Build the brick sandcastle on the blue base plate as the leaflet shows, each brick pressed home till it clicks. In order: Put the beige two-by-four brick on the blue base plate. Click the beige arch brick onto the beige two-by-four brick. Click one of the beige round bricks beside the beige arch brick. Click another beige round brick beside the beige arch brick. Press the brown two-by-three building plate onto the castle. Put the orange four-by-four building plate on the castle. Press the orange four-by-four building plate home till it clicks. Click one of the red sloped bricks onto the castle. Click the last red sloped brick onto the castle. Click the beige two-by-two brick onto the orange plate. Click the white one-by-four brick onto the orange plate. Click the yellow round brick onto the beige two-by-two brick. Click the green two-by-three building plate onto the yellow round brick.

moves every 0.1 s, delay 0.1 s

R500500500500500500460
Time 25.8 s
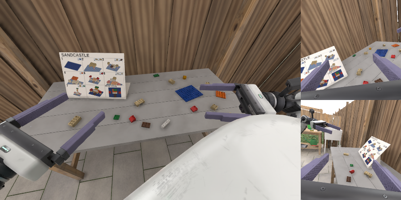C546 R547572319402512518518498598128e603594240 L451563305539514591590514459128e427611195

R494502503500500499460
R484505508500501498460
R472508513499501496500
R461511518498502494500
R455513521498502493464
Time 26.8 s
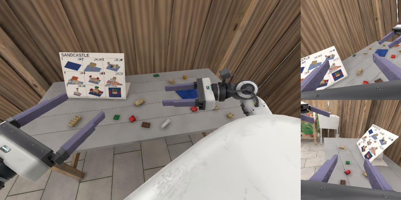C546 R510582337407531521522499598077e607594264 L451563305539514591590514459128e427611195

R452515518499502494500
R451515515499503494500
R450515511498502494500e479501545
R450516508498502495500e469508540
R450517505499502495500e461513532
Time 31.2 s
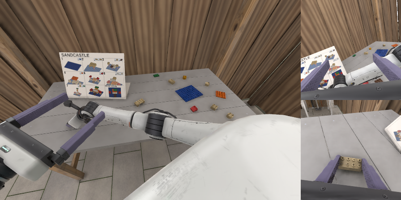C546 R388638341427564524531501595062e508584301 L451563305539514591590514459128e427611195

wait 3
R501489500
R505479502500501500500
R521480509500503500500
R538488516500505500500
R548495520500506501500
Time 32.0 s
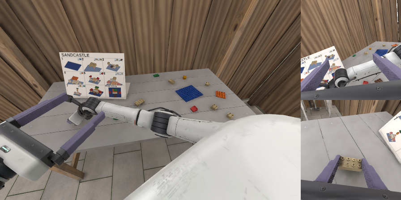C546 R397630345429565527536500593062e518589305 L451563305539514591590514459128e427611195

R550498521500506500500
R551500521500506500500
R551500521500506500500
R551500521500506500500
R551499521499506500500
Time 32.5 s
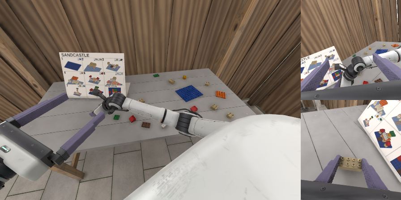C546 R425630356432564535546500589062e542596309 L451563305539514591590514459128e427611195

R551500521499506500500
R551500522500507500500
R551500521500507500500
R551500521500506499500
R551499521500506499500
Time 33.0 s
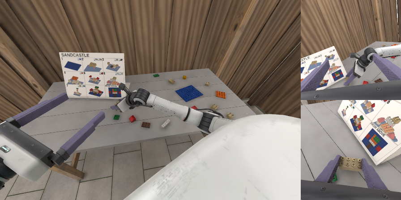C546 R453629368437564543556501583062e565596310 L451563305539514591590514459128e427611195

R551499521500506500500
R551500521500506500500
R551500521500507500500
R551499521500507500500
R550499521500506500500
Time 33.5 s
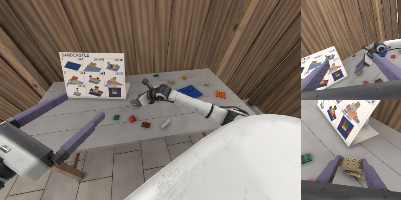C546 R481629379442564550566501575062e585590307 L451563305539514591590514459128e427611195

R551499521500506500500
R551500521500507500500
R551500521500507500500
R552500521500507499500
R552499521500507499500e526472497
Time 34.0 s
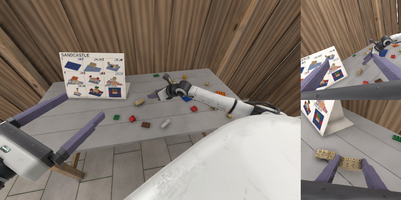C546 R509629390449564557575501567062e602579304 L451563305539514591590514459128e427611195

R551499520500506500500
R551499520500506500500
R551499521500507500500
R551500521500507499500
R552500521500506499500
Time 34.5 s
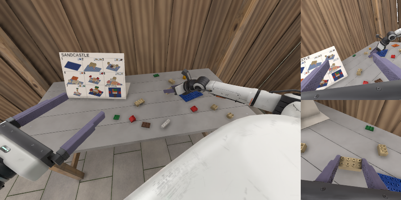C546 R537628402456565562582501557062e612563303 L451563305539514591590514459128e427611195

R552500520500506500500
R551501520500507500500
R549505519500507499500
R544508517500506499500
R529512512500504500500
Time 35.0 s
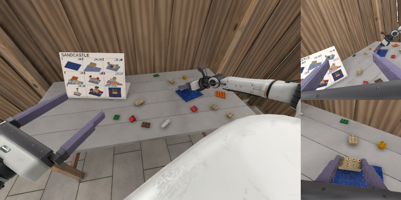C546 R564630412464565567588501547062e615555304 L451563305539514591590514459128e427611195

R514513506
R506508502
hold
hold
hold
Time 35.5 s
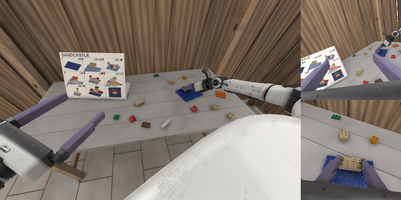C546 R568633413465565568589501546062e614559303 L451563305539514591590514459128e427611195

R499500500
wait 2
R500503500
R499506499
R499507499
R501505499
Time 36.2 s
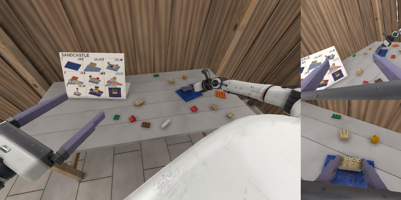C546 R568635413464565567589501546062e614560303 L451563305539514591590514459128e427611195

R501506498499500499500
R501510497498500499500
R501515495496500499500
R502521493495500499500
R502527491494500499500
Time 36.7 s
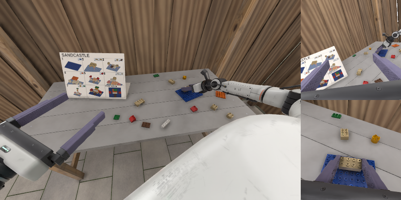C546 R568635414465565568589500546062e613561304 L451563306539513591590514459128e427611195

R502532490493500498500
R502533489
hold
hold
R501517495496500499500
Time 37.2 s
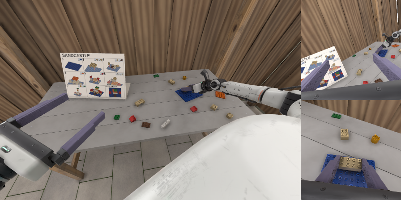C546 R568635414465564568589500546062e613562304 L451563306539513591590514459128e427611196

R500504499499500500500
R499499500
R499496500499500500500
R499495500
R500497500
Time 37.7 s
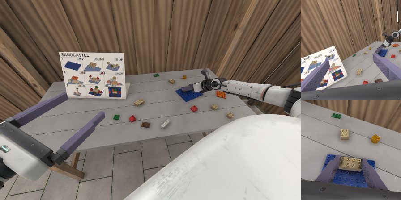C546 R567634413465565568589500546062e614558303 L451563305539514591590514459128e427611195

hold
hold
hold
R501502500
R502504500
R501505500
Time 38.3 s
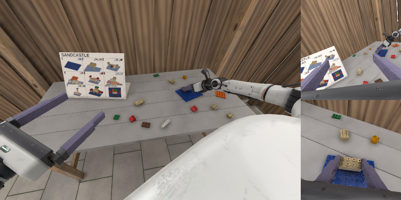C546 R568634413465564568589500546062e614559303 L451563305539514591590514459128e427611195

R500505500
R501506499499500500500
R501508497498500499500
R501514495497500499500
R502520493496499498500
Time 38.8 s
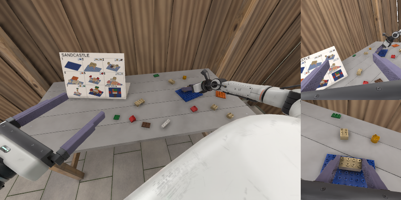C546 R568635414465564568589500546062e614561303 L451563305539513591590514459128e427611195

R502526491494499498500
R503530490493500498500
R502528490
hold
hold
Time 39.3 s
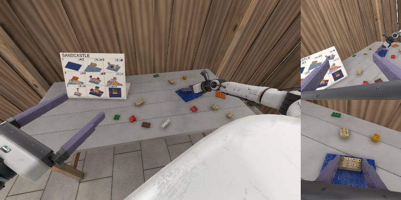C546 R568636414465565568589500546062e613562304 L451563306539513591590514459128e427611196

R502522492495499498500
R501515495497500499500
R501508497498500500500
R500502500500500500510
R500501500500500500507
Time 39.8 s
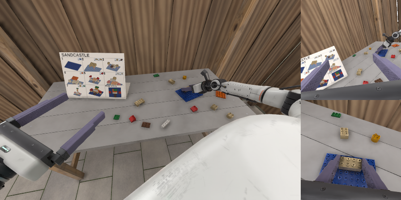C546 R568636413465564568589500546062e614561303 L451563305539514591590514459128e427611195

hold
R500501500
hold
hold
hold
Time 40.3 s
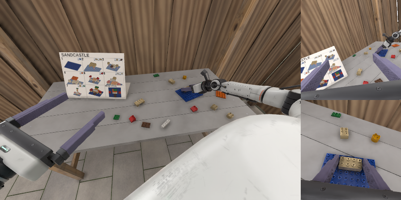C546 R568636413465565568589500546069e613561303 L451563305539514591590514459128e427611195

R500500500
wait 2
R500489500
R496478498500499500500
R480476492500498500500
R464482485499497500500
R454486481498497500500
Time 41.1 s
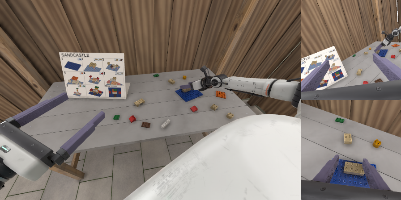C546 R560627410463565567588500548069e615551304 L451563305539514591590514459128e427611195

R451489480498497500508
R451490480499497499500
R452491480499496499500
R451492480499496500500
R450494479499496500500
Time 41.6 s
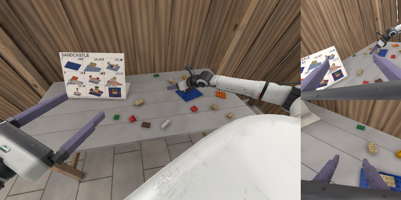C546 R533622399460567563585500553069e612561305 L451563305539514591590514459128e427611195

R450496479499496499500
R451498479499496499500
R450500479499496500500
R450501480498496500500
R450503480498496499500
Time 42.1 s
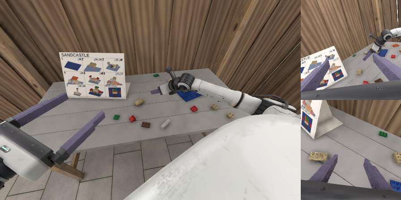C546 R506621388457569558581500559077e598578308 L451563305539514591590514459128e427611195

R451505480499496499500
R455509481499496500500
R460512483499497500500
R473513489
R487512494500499500500
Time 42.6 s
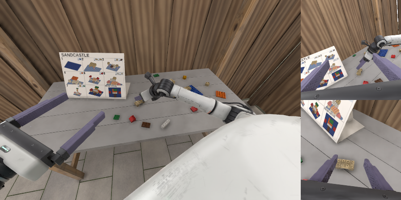C546 R484626378455571555577500563077e581589310 L451563305539514591590514459128e427611195

R496508498
hold
hold
R501500500
hold
hold
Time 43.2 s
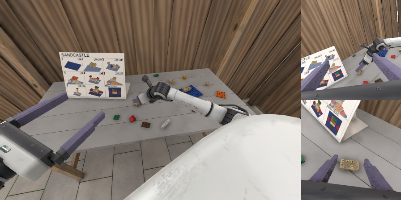C546 R483628378455571554577500564077e581590310 L451563305539514591590514459128e427611195

R498510502
R496520504
R496524504500499500500
R497520502
R499511501500500500500
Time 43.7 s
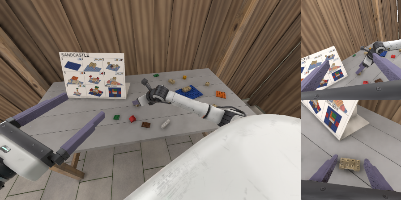C546 R481636379454571554576500565077e579593308 L451563305539514591590514459128e427611195

R500503500
hold
R500500500500500500460
R500501500500500500460
R500501500500500500460
hold
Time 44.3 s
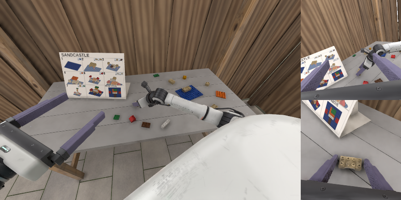C546 R481638379454571554576500564077e578593308 L451563305539514591590514459128e427611195

hold
R500500500500500500460
R500500500500500500490
R500500500500500500490
R500500500500500500490
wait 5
R500490500
R501479502500499500500
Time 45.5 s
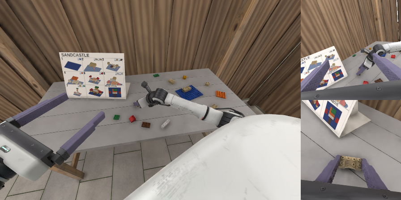C546 R481636379454571554576500564062e579593308 L451563305539514591590514459128e427611195

R507475512500494500500
R512477521500488500500
R515480526500485500500
R516483527500485500500
R514487522500488500500
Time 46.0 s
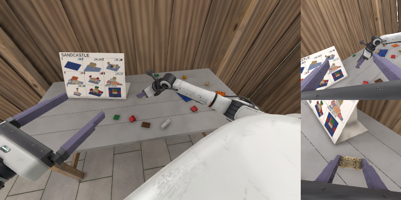C546 R487625390445571544562500579062e585581316 L451563305539514591590514459128e427611195

R509491515500491500500
R504496508
hold
R500500500
hold
B500500499
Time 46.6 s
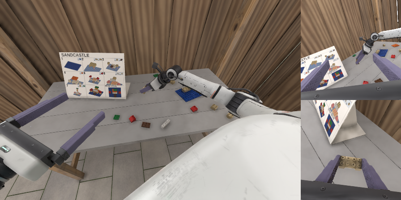C546 R490622394441571539555500583062e585578318 L451563305539514591590514459128e427611195

B503500492
B508500479
B513500465
R501501501 B517499452
R502500500 L501500501 B521499441
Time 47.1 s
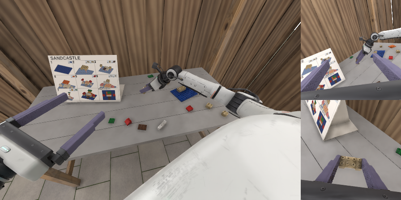C546 R490622394441571539555500583062e586578318 L451563305539514591590514459128e427611195

B524498433
B526498429
B526498429
B525499431
R500500500 B523499437
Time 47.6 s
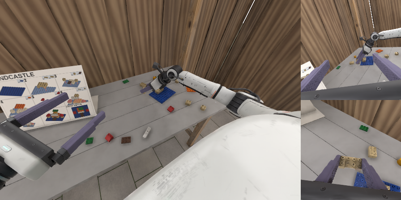C546 R490622394441571539555500583062e586577317 L451563306539514591590514459128e427611195

B519499445
B515499457
B511499470
R499500500 B506500485
R498500500 L499500499
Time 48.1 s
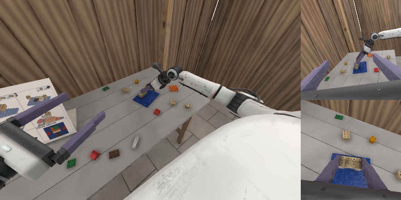C546 R490622394441571539555500583062e586577317 L451563306539514591590514459128e427611195

R498499499
hold
hold
hold
R500501500
R503507501
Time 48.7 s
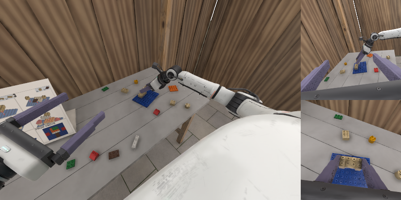C546 R490622394441571539555500583062e585578318 L451563305539514591590514459128e427611195

R505514501500501500500
R503515501
R501513500
R501507500
hold
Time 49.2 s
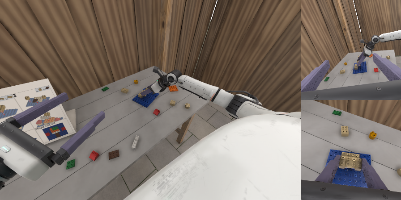C546 R491629394442571540556500583062e586579316 L451563305539514591590514459128e427611195

hold
hold
R500506500
R500512499500499500500
R499515499
R500513499
